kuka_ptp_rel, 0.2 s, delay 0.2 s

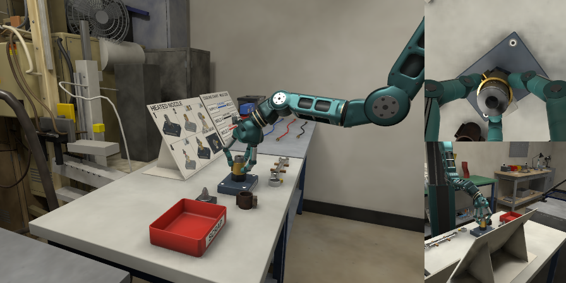R joints -7 15 80 29 -48 131, 579 103 82, 29 2 -96, -71 -67 -23, 37, tips 0 -26 151, 23 13 152, -24 14 152. Torso joints 845. Base. Camera 46 781 369, 68 -70 -24, -72 -70 0

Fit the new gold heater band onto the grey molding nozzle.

PTP_REL {A1 0.03, A2 0.03, A3 -0.06, A4 0.04, A5 0.00, A6 -0.04}
GRIP(34.3)
SET_thumb({thumb_x 0.0, thumb_y -8.1, thumb_z 3.0})
SET_index({index_x 14.6, index_y 6.0, index_z 6.0})
SET_middle({middle_x -12.6, middle_y 1.5, middle_z 4.1})
